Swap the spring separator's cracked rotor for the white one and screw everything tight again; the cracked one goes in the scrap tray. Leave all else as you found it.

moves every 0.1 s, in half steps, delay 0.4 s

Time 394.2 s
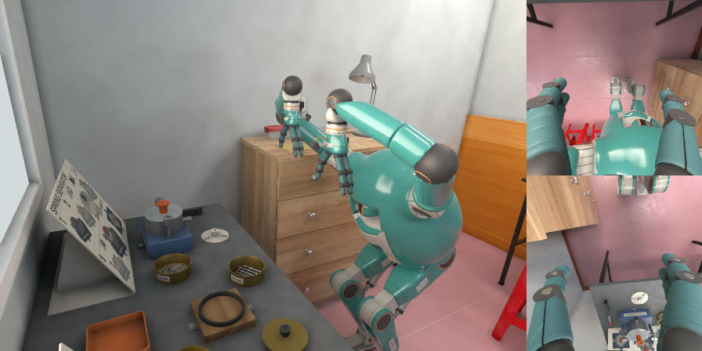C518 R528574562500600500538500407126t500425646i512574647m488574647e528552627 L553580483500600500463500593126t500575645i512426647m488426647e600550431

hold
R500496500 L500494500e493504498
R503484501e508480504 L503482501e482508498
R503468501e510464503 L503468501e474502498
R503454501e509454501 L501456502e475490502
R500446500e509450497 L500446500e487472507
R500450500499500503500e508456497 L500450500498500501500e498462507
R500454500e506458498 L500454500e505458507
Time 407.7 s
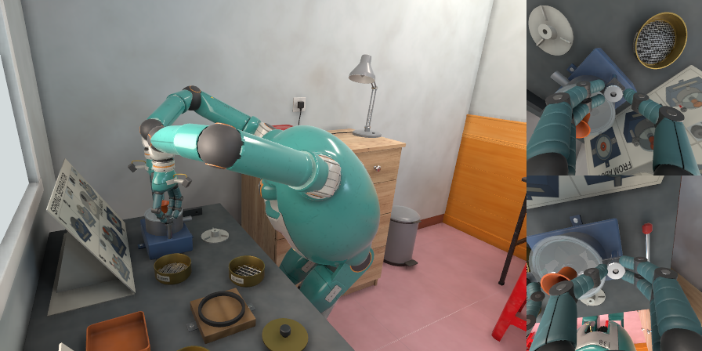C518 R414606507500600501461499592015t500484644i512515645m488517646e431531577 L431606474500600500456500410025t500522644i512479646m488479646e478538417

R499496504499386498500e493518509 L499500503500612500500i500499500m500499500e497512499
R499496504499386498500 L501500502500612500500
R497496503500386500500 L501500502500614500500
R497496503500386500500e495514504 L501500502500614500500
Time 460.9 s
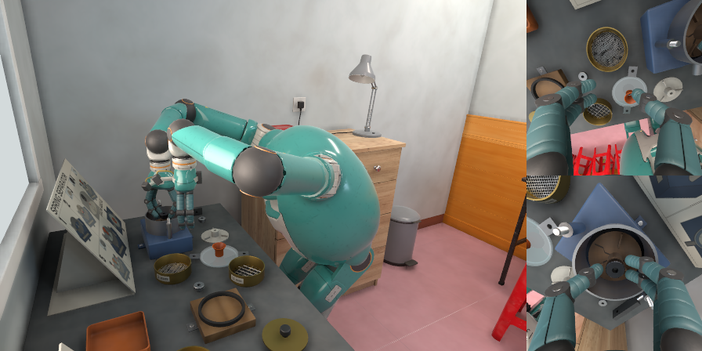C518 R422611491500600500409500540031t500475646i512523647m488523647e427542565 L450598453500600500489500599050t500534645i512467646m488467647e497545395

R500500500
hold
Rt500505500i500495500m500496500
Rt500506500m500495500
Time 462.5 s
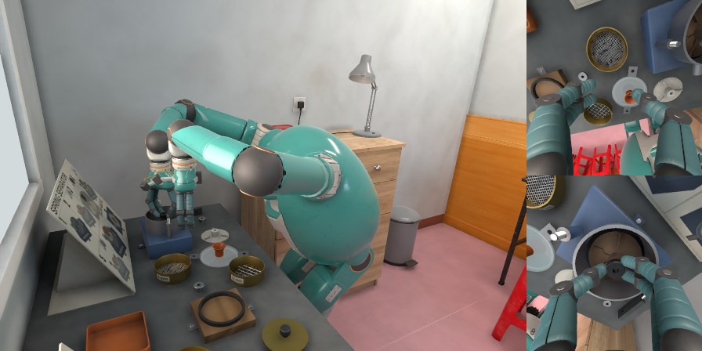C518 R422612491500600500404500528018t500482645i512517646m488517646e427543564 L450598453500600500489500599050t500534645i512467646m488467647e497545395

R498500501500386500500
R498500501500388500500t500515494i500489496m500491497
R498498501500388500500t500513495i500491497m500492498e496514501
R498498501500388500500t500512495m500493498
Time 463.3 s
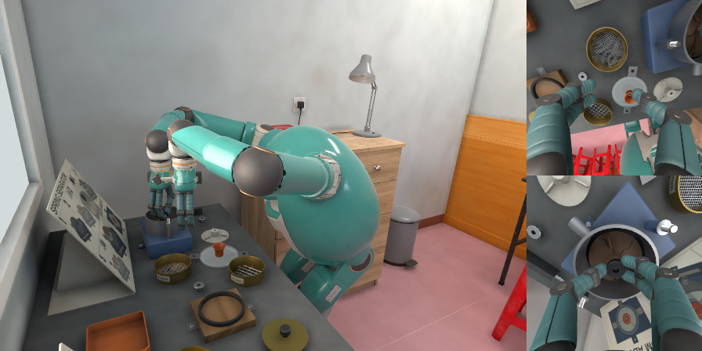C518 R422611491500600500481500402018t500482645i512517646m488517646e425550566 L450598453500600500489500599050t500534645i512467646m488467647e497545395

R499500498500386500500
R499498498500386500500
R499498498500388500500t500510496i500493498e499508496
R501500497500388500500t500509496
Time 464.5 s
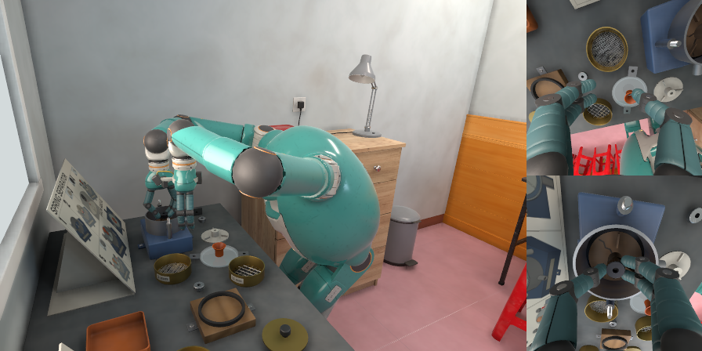C518 R422611491500600500574500567019t500482646i512518646m488517646e423557565 L450598453500600500489500599050t500534645i512467646m488467647e497545395

hold
Rt500507497i500494498m500495498
Rt500502499i500498499m500498499
Rt500499500i500501500m500501500
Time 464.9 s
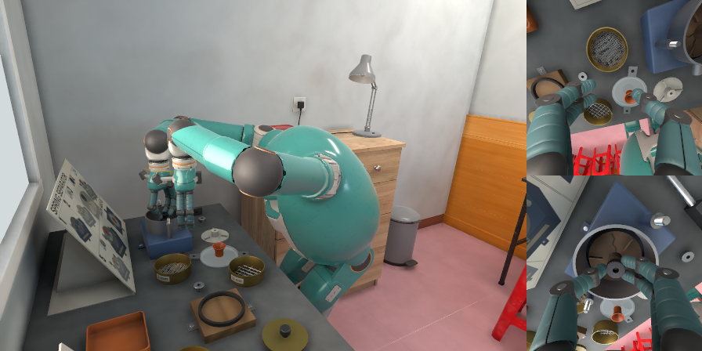C518 R422611490500600500542499591019t500482645i512518647m488517646e423558565 L450598453500600500489500599050t500534645i512467646m488467647e497545395

R500498500t500498500i500502500m500502500
R500498500500506500500t500497500i500504500m500504500
R498500501500546500500t500496500i500504500m500505500
R498500501500588500500t500496500i500504500
R499500503500608500500e501488504
R499500503500612500500
R500500500500612500500
R500500500500612500500e502488499
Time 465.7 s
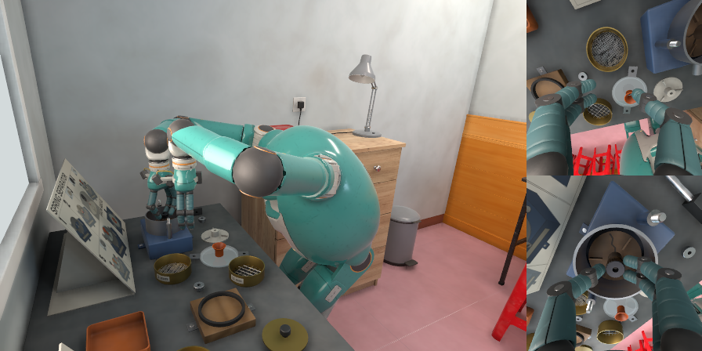C518 R422611490500600500554499584026t500478646i512521647m488521646e423558565 L450598453500600500489500599050t500534645i512467646m488467647e497545395

R501500502500614500500
R501500502500614500500e501486504
R501502502500612500500
R501500502500612500500e503486503
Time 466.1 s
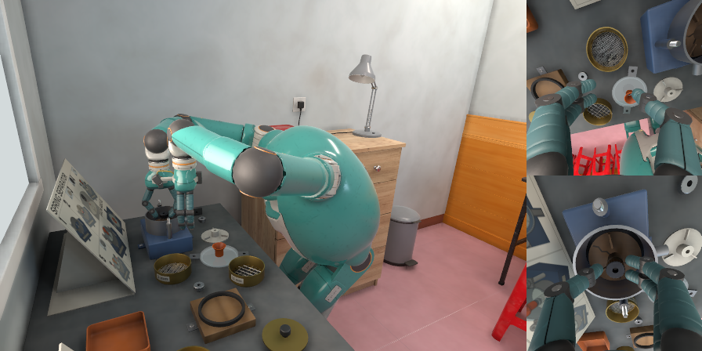C518 R422611491500600500598500519031t500475646i512524647m488523646e423556566 L450598453500600500489500599050t500534645i512467646m488467647e497545395

R501500502500612500500
R501498502500612500500e504484499
R503500501500614500500
R502500499499614498500
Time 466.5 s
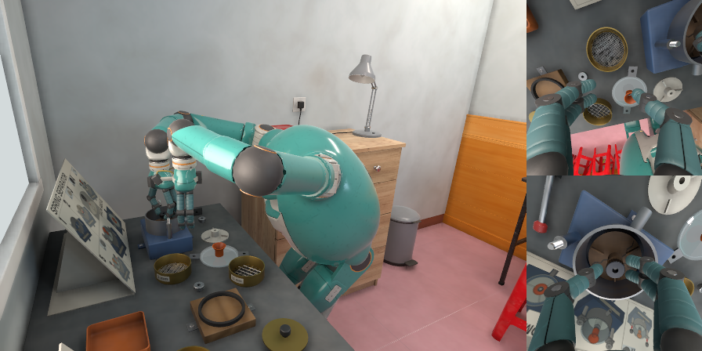C518 R422611491500600500580500440031t500475646i512524647m488523646e424554566 L450598453500600500489500599050t500534645i512467646m488467647e497544395

R502500499499612498500e504484499
R500500500500612500500
R502498499500614500500
R502502499500614500500e505484496
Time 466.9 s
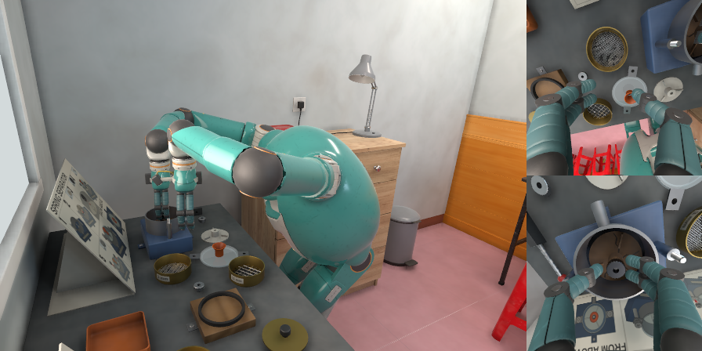C518 R422611491500600500510500400031t500475646i512524647m488523646e424551566 L450598453501600500489500599050t500534645i512467646m488467647e497545395

R501500497500612500500
R501500497500612500500
R500500500500612500500e506482494
R499500498500612500500
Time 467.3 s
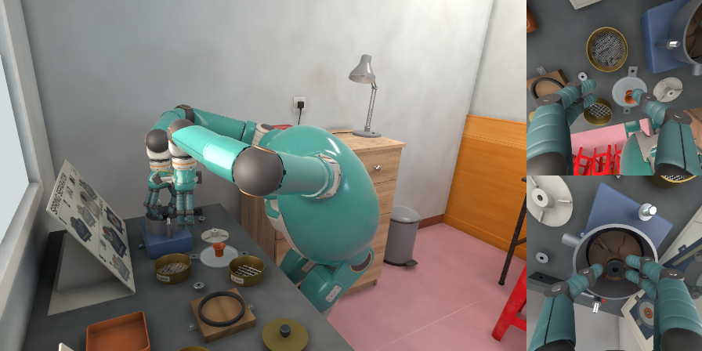C518 R422611491500600500433500426031t500475646i512524647m488523646e425548566 L450598453500600500489500599050t500534645i512467646m488467647e497545395

R499500498500614500500
R499500498500614500500e508480497
R500500500500612500500
R500500500500604500500
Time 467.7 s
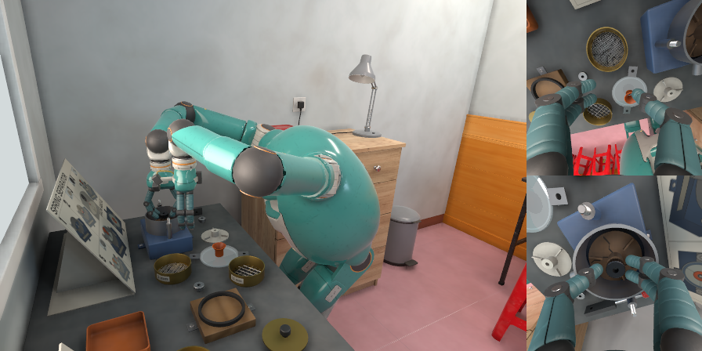C518 R422611491499600500400499499031t500475646i512524647m488523646e426544565 L450598453500600500489500599050t500534645i512467646m488467647e497545395

R498500501500566500500e505488496
R498500501500526500500
R500500500
hold
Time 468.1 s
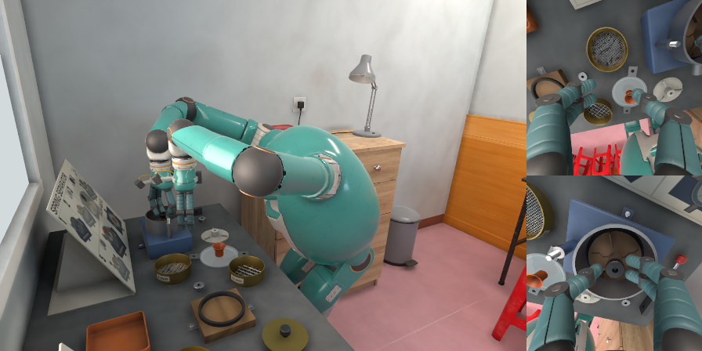C518 R422611491500600500432500574031t500475646i512524647m488523646e428540564 L450598453500600500489500599050t500534645i512467646m488467647e497545395

hold
hold
hold
hold
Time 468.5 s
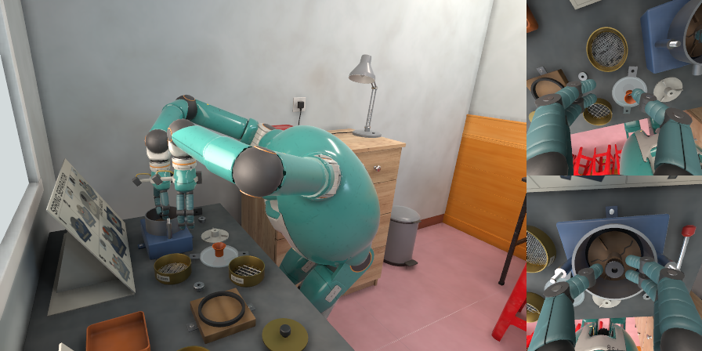C518 R422611491500600500457500590031t500475646i512524647m488523646e428539564 L450598453500600500489500599050t500534645i512467646m488467647e497545395

R500502500
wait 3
Rt500505500i500495500m500496501
hold
Rt500505500i500495500m500496500
R500498500500492500500t500501500i500499500m500499500
R500498500500454500500t500509497i500493498m500493498
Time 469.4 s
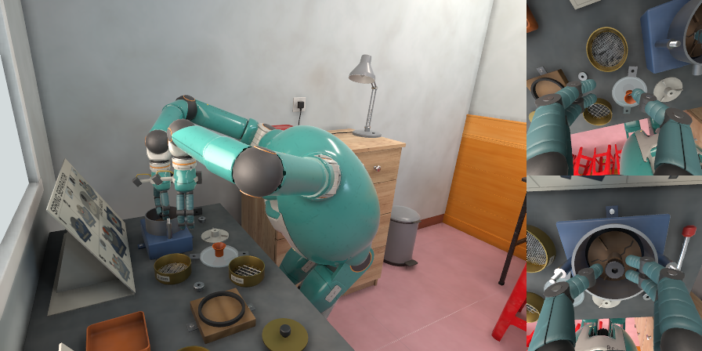C518 R422611491500600500457500590031t500475646i512524647m488523646e428539564 L450598453500600500489500599050t500534645i512467646m488467647e497545395

R500500500500414500500t500519492i500486495m500486495
R501500502500392500500t500520491i500485494m500485494e493516505
R501500502500388500500t500516493i500488495m500489495
R499500503500388500500t500516494i500488496m500489496
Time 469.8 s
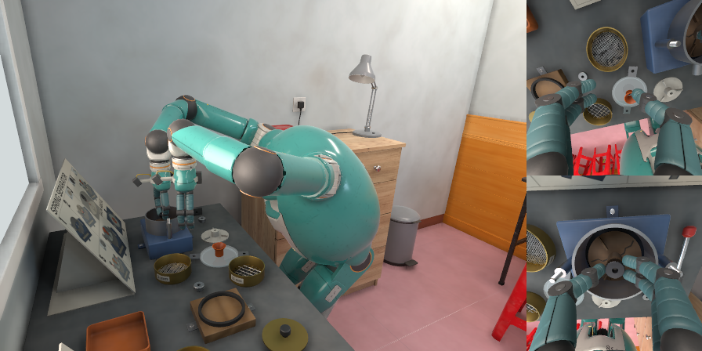C518 R422611490500600500455500589023t500479646i512519647m488520647e428539564 L450598453500600500489500599050t500534645i512467646m488467647e497545395

R499498503500386500500e495514504
R499498503500386500500
R498498501500388500500t500518492i500486495m500487496
R498498501500388500500t500516493i500487495m500488496e495516504
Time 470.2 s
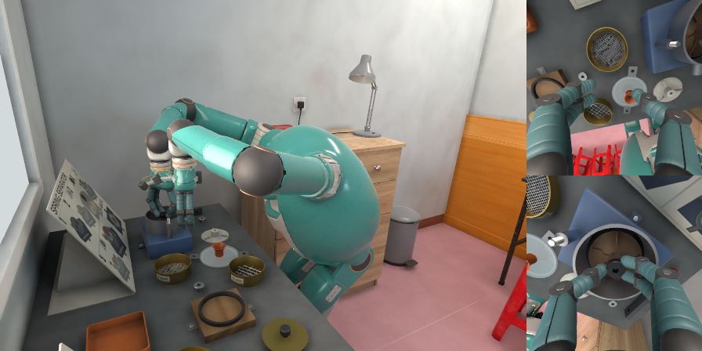C518 R423611491499600500407500538017t500482645i512517646m488517646e427542565 L450598453500600500489500599050t500534645i512467646m488467647e497545395

R498500501500386500500t500514494i500489496m500490497
R500500500500386500500t500514495m500491497e496514501
R500498500500386500500t500513495i500490497
R500498500500386500500m500491497e496514501
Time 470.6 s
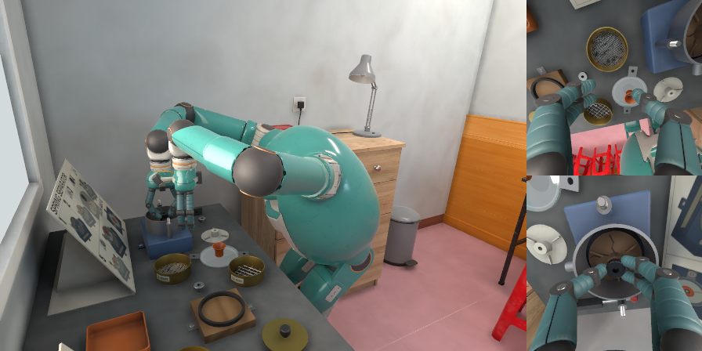C518 R422611491500600500410500457017t500482645i512517646m488517646e426546566 L450598453500600500489500599050t500534645i512467646m488467647e497545395

R500500500500386500500t500512495i500491497m500492497
R499500498500388500500e498508501
R499500498500388500500t500511496
R499500498500386500500
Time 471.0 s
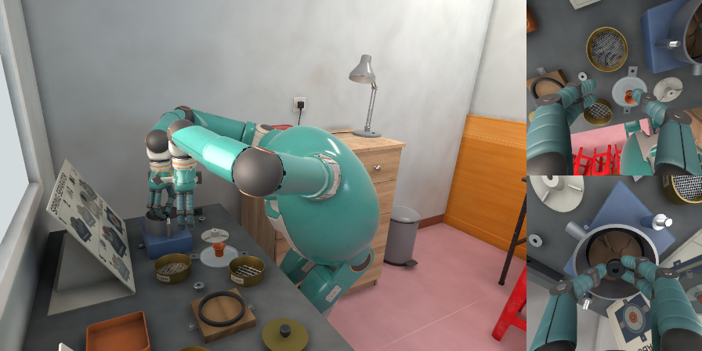C518 R422611491500600500471500404018t500482645i512517646m488517646e425550566 L450598453500600500489500599050t500534645i512467646m488467647e497545395

R500500500500386500500
R500498500500388500500t500513495i500490497m500491497e497508499
R499498498500388500500t500511496i500491497m500492498
R501500497500386500500
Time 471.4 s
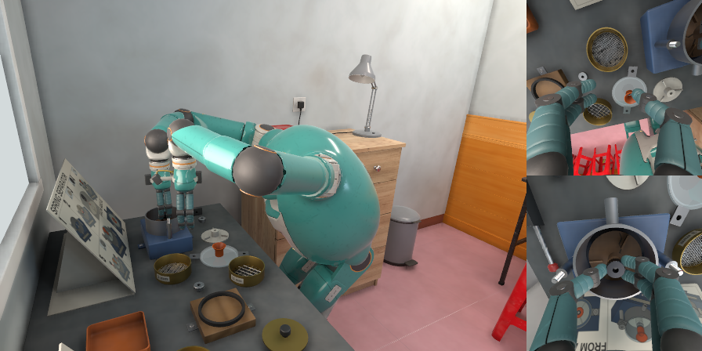C518 R422611491500600500551500414018t500482645i512517646m488517646e424552566 L450597453500600500489500599050t500534645i512467646m488467647e497544395

R502500499500386500500e499508496
R502498499501386502500i500492497
R502498499501386502500t500512495i500491497m500492497
R500500500500388500500t500513495i500490497m500491497e499506498
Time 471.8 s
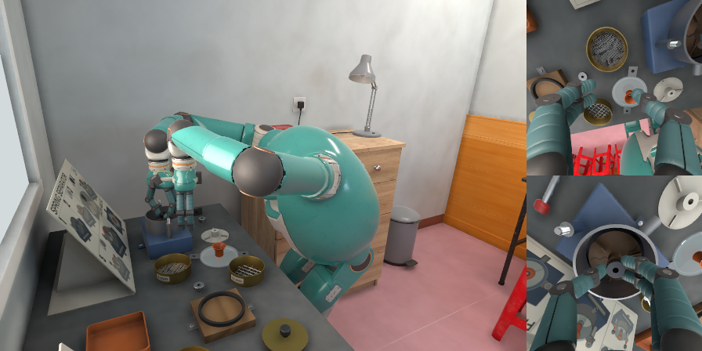C518 R422611491500600500598500480018t500482645i512517646m488517646e423555566 L450598453500600500489500599050t500534645i512467646m488467647e497545395

R500500500499396498500t500514494i500489496m500490496
R500500500500432500500t500512496i500491497m500492497
Rt500513495i500490497m500491497
Rt500509497i500493498m500494498
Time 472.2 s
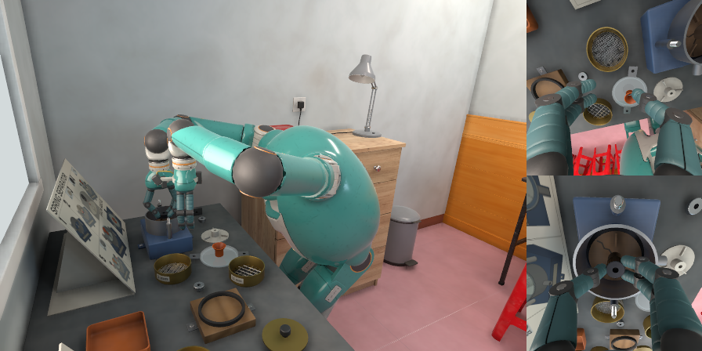C518 R422611491500600500580500560018t500482645i512517646m488517646e423557565 L450598453500600500489500599050t500534645i512467646m488467647e497545395

hold
Rt500507497i500495498m500495498
Rt500503499i500498499m500498499
Rt500499500i500501500m500501500
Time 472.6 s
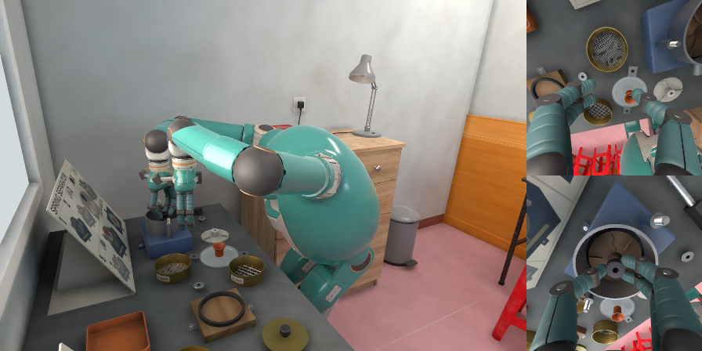C518 R422611490500600501541499591018t500482645i512517646m488517646e423558565 L450598453500600500489500599050t500534645i512467646m488467647e497545395

Rt500498500i500502500m500502500
R500500500500508500500t500497500i500503500m500503500
R500500500500546500500t500496500i500504500m500504500
R500500500500588500500e501490504
R499500503500608500500i500503500
R499500503500612500500m500502500
R501500502500612500500t500499500e501488504
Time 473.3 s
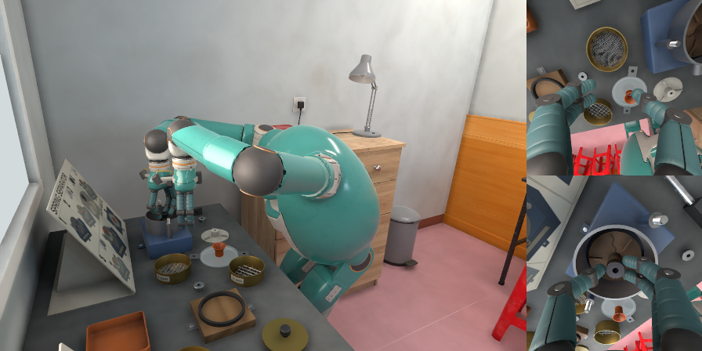C518 R422611491500600501547499588024t500479645i512520646m488520646e423558565 L450598453500600500489500599050t500534645i512467646m488467647e497544395

R500500500500612500500
R500500500500612500500
R501500502500614500500e501488502
R501500502500614500500
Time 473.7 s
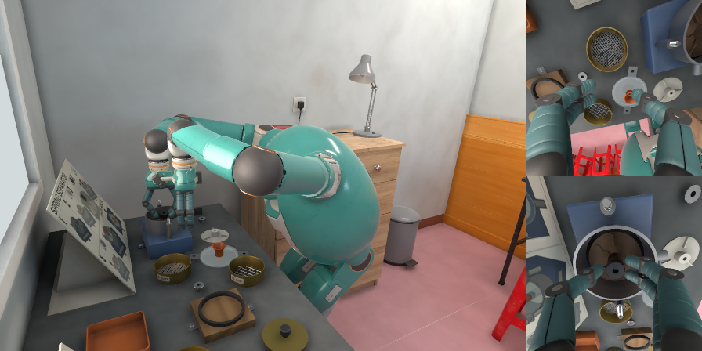C518 R422611491500600500596500529030t500476645i512523646m488523646e423557565 L450598453500600500489500599050t500534645i512467646m488467647e497544395

R501500502500612500500e504484505
R501500502500612500500
R500498500500614500500
R502500499500614500500e503486503
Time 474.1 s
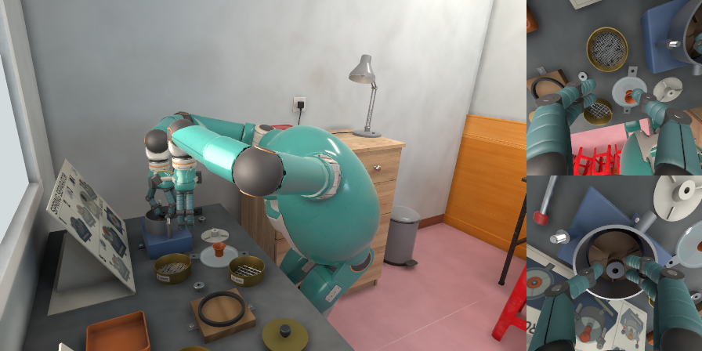C518 R422611491500600500586500449031t500476645i512524646m488524646e424554566 L450597453500600500489500599050t500534645i512467646m488467647e497545395

R503502501500612500500
R502500499500612500500e505480502
R502502499500612500500
R502498499500614500500
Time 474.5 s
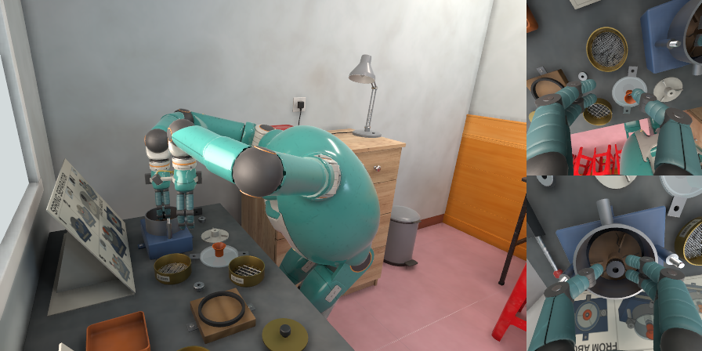C518 R422611491500600500520500402031t500476645i512524646m488524646e424552566 L450598453500600500489500599050t500534645i512467646m488467647e497545395

R502500499500614500500
R500500500500612500500e506482498
R499500498500612500500
R501498497500612500500
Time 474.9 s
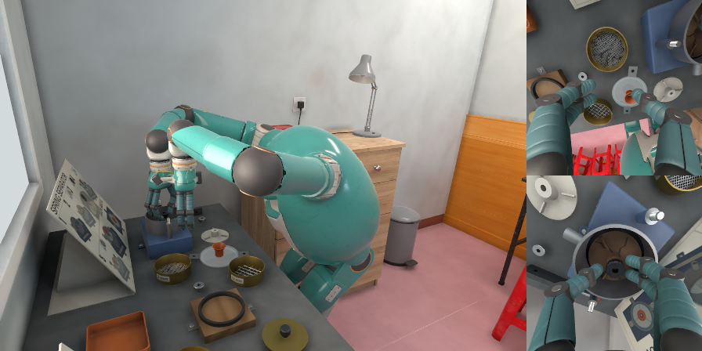C518 R422611491500600500441500419031t500476645i512524646m488524646e425548566 L450598453500600500489500599050t500534645i512467646m488467647e497545395

R501500497500612500500e507480495
R499500498500612500500
R499500498500612500500
R500500500500612500500e507482495
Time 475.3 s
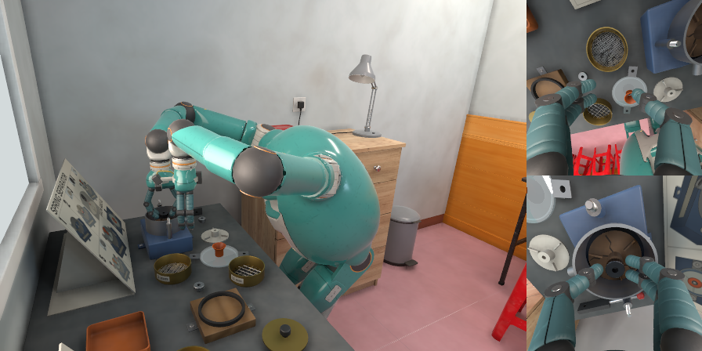C518 R422611491500600500401500490031t500476645i512524646m488524646e426545565 L450598453500600500489500599050t500534645i512467646m488467647e497545395

R498500501500606500500
R498498501500568500500
R500500500
hold
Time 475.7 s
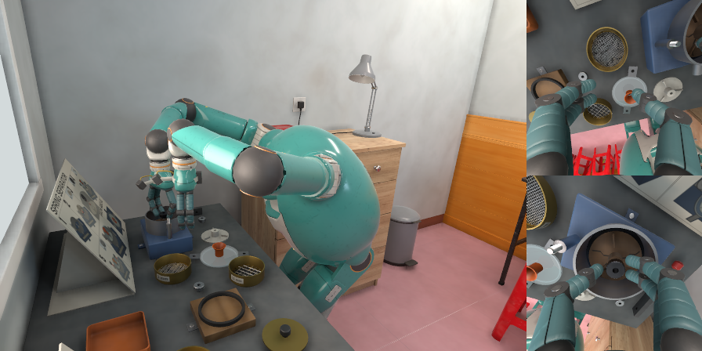C518 R422611490500600500425500566031t500476645i512524646m488524646e427542564 L450598453500600500489500599050t500534645i512467646m488467647e497545395

hold
Rt500505500i500495500m500495500
hold
Rt500505500
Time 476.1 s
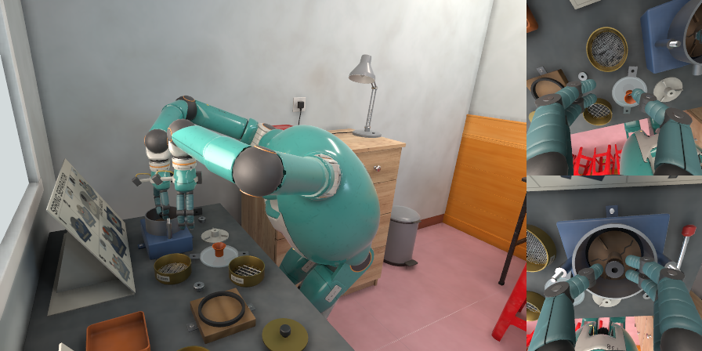C518 R422611491500600500457500590031t500476645i512524646m488524646e428539564 L450598453500600500489500599050t500534645i512467646m488467647e497545395

R500500500500494500500t500505500i500495500m500495500
R500500500500456500500t500499500i500495500m500495500
R501502502500412500500t500515494i500489496m500490496e497508503
R501502502498390501500t500527486i500480491m500481492
R500500500498388501500t500527486
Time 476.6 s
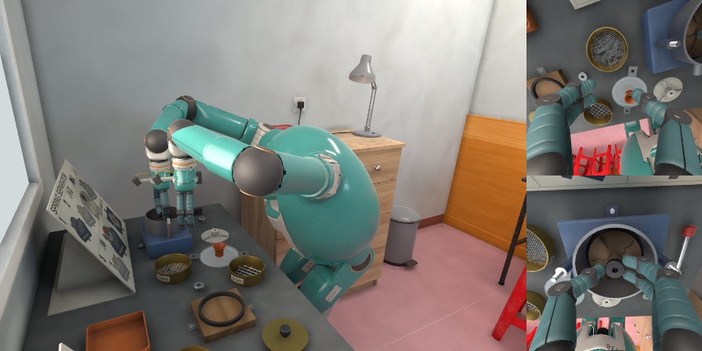C518 R422611490500600500456500590023t500480646i512519647m488519646e428539564 L450598453500600500489500599050t500534645i512467646m488467647e497545395

R500498500500388500500t500526488i500481492
R500498500500386500500t500526487i500480491m500482492e495514504
R500498500500386500500t500525488i500481492m500483493
R500498500500388500500t500526487i500480491m500482492
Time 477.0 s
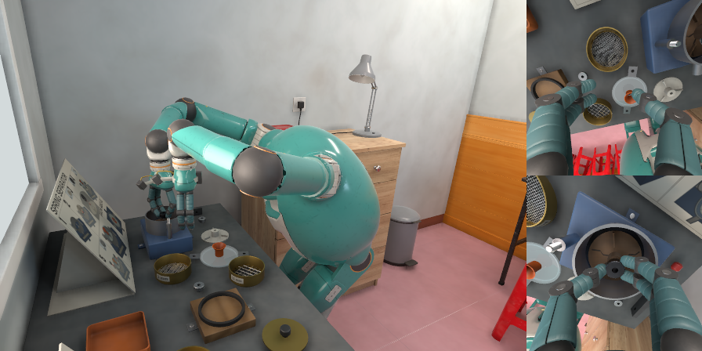C518 R422611491500600500412500547017t500482645i512516646m488516646e427541564 L450598453500600500489500599050t500534645i512467646m488467647e497545395

R500498500500386500500
R500498500500386500500e497510503
R500498500500386500500
R500498500500388500500t500525488i500481492m500482493
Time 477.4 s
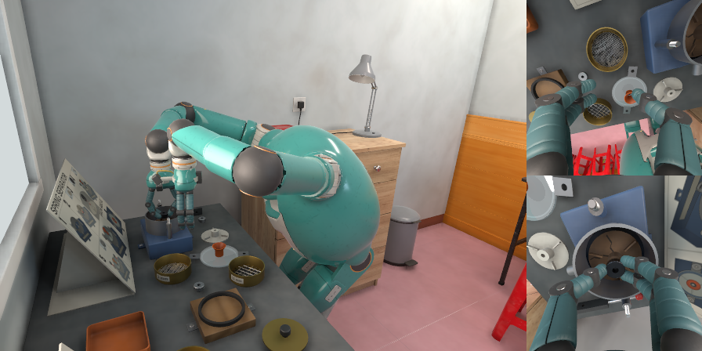C518 R422611491500600500406500467016t500483645i512517646m488516646e426545565 L450598453500600500489500599050t500534645i512467646m488467647e497545395

R500498500499388498500t500524489m500483493
R500498500500386500500t500527487i500479491m500481492e498508501
R500498500500386500500t500530484i500476489m500478490
R500498500500388500500t500529485i500477490
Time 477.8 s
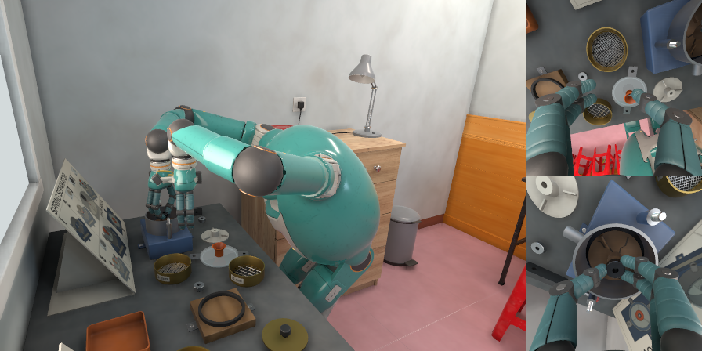C518 R422611491499600500462500408016t500483644i512517646m488516646e425549566 L450598453500600500489500599050t500534645i512467646m488467647e497545395

R500498500500386500500t500524489i500481492m500482493
R500498500501386502500t500527487i500478491m500480492e499508496
R500498500501388502500t500529484i500476489m500478490
R500498500500388500500t500530483m500477489
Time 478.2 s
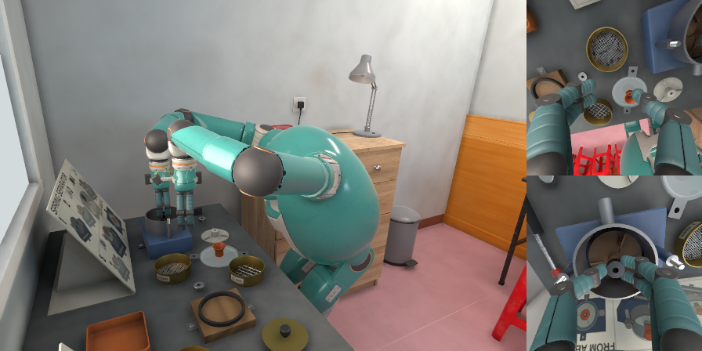C518 R422611491500600499542499409016t500483645i512517646m488516646e424552566 L450598453500600500489500599050t500534645i512467646m488467647e497545395

R500498500502386499500t500529484m500478490e499508496
R502498499501386502500
R502498499501388502500
R500498500500388500500t500528485i500476489e499506498
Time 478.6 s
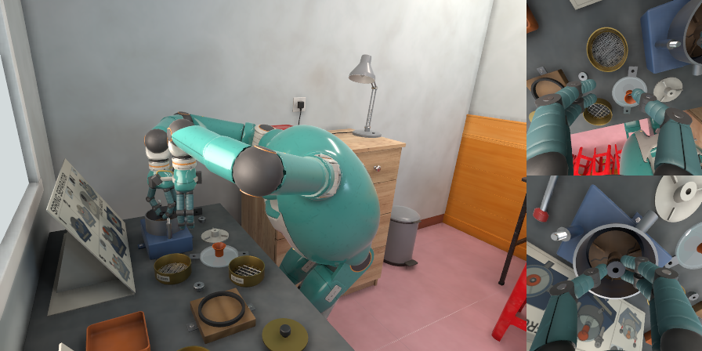C518 R421611491500600499595500470016t500483645i512517646m488516646e424555566 L450598453500600500489500599050t500534645i512467646m488467647e497545395

R500500500500386500500
R500500500500394500500
R500498500500434500500
R500494500500476500500
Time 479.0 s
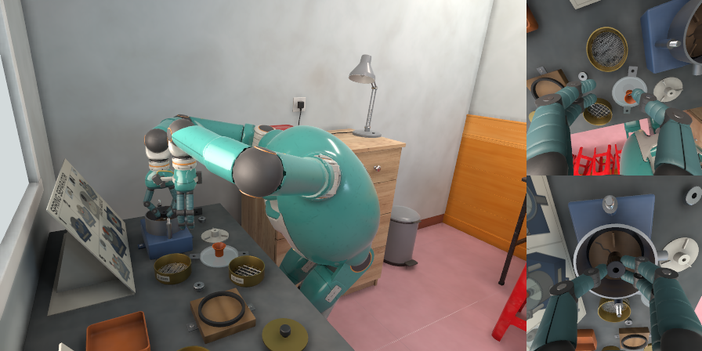C518 R422611490500600500586500551016t500483645i512517646m488516646e423557565 L450598453500600500489500599050t500534645i512467646m488467647e497545395

Rt500526487i500478490m500480491
Rt500520491i500482493m500485494
Ri500483493
hold
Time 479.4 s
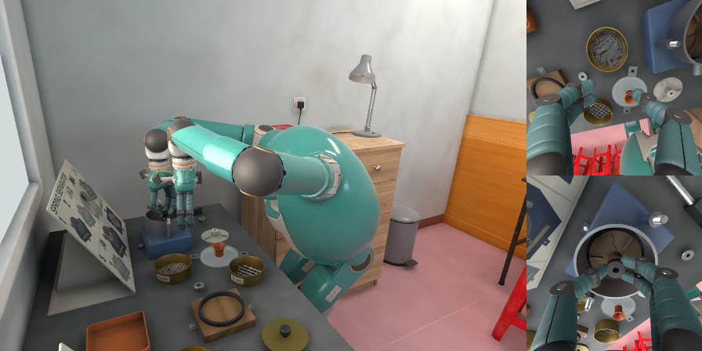C518 R422610490500600500542500591016t500483645i512517646m488516646e423559565 L450598453500600500489500599050t500534645i512467646m488467647e497545395

Rt500520491 Lt500496500i500504500m500504500
R498496501 Lt500495500i500505500m500505500
R498492501 Lt500495500m500505500
R500490500 Lt500495500i500505500m500505500
R501488502 L497500503500502500500t500495500i500505500m500505500
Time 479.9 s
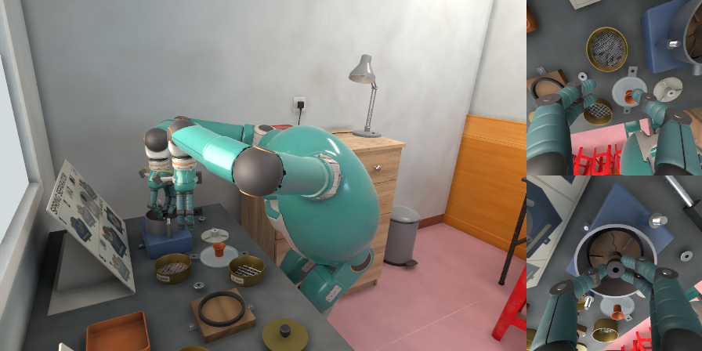C518 R422610490500600500542500591016t500483645i512517646m488516646e423559565 L450598453500600500489500599050t500534645i512467646m488467647e497545395

R500478511500502500500 L487500517500508500500i500505500
R497470522500506500500 L476498534500516500500t500491497i500506498m500507498
R494468551500514500500e500478549 L460498556500528500500t500499500i500502500m500502500
R491472577500520500500e504478577 L449500571500536500500
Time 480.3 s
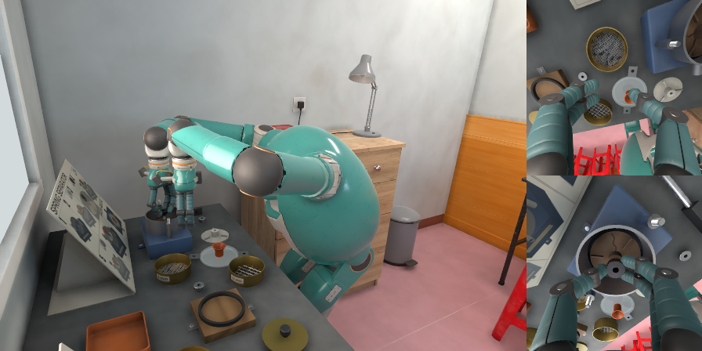C518 R422609490500600500542500591016t500483645i512517646m488516646e423558565 L450598453500600500489500599040t500529646i512471646m488472647e497545395

R489478595500522500500e507486593 L443502579501538502500i500499501
R488484599502524499500e512490595 L443506579501540502500m500499500
R491486601502524499500e519490597 L443510579501540502500
R490486599500524500500t500521491i500481492m500484494e525492597 L440514578501540502500
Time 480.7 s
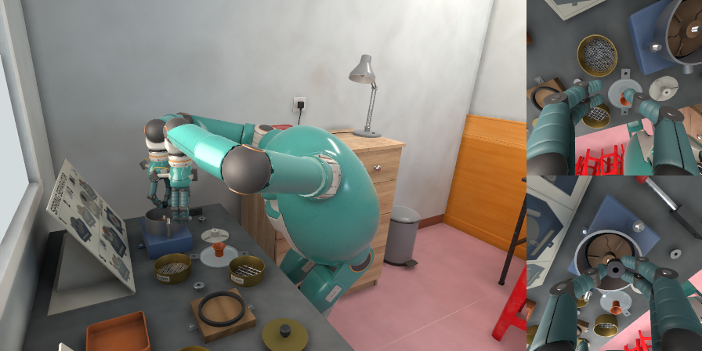C518 R421603496500600500546500589016t500483645i512517646m488516646e423555570 L445597460501600500501500600027t500522644i512477646m488478646e490545401

R491492594502522499500t500519491i500482492m500485494e528496586 L444530575500540500500
R490490582502520499500e530492572 L450540568500540500500
R492494562502514499500 L468556543501528502500
R494496544500510500500 L488566519501516502500
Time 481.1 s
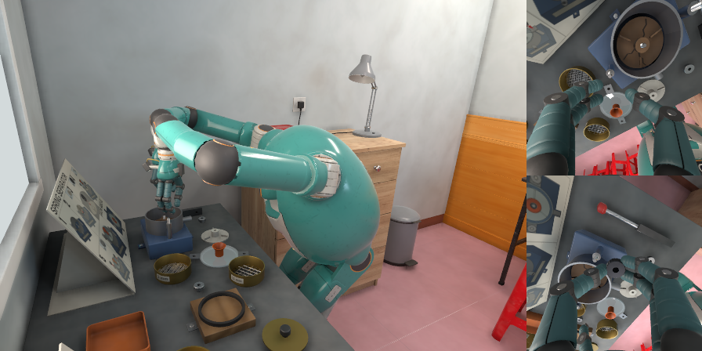C518 R419599517500600500561500579016t500483645i512517646m488516646e426552591 L433598478500600500530500595031t500524645i512476646m488476646e475546416

R497498522 L499562503501508502500
L500544500
R500500500502500499500 L500522500
L500508500
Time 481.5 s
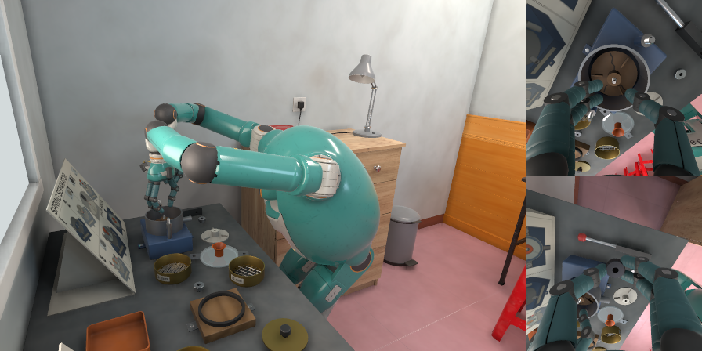C518 R417598535500600500572500570017t500483645i512517646m488516646e432551607 L423607491501600500554500584031t500524645i512476646m488476646e465552430

hold
hold
hold
Lt500495500i500505500m500505500
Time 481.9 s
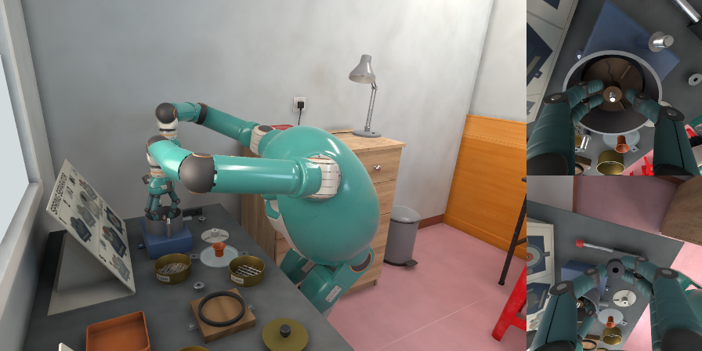C518 R417597538500600500573500568017t500483645i512517646m488516646e434551610 L423617492500600500557500582031t500524645i512476646m488476646e464558429

hold
Lt500495500
Lt500495500i500505500m500505500
Lt500496500i500505500m500505500
Lt500493497i500505498m500505498
Lt500477489i500516493m500517493
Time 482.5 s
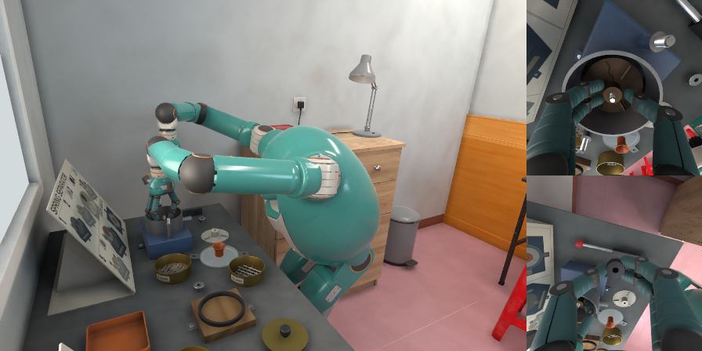C518 R417597538500600501573500568017t500483645i512517646m488516646e433551609 L423617492500600500557500582025t500521645i512479646m488479646e464558429

Lt500466479i500526487m500526487
Lt500470482i500523489m500524488
Lt500470483i500523490m500525489
L499494498
L499486498t500473485i500522490m500524489
